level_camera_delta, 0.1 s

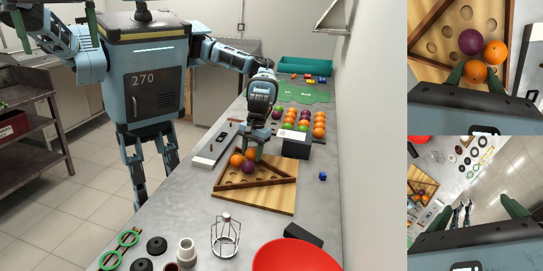R -273 90 545, 5 100 -7, -83 0 -56, 110. L 182 548 866, -5 100 -6, -75 0 66, 51. Base. Camera 608, 0 47 88, 100 0 0

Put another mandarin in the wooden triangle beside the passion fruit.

R500500500 L500517499501500500493 B500500500
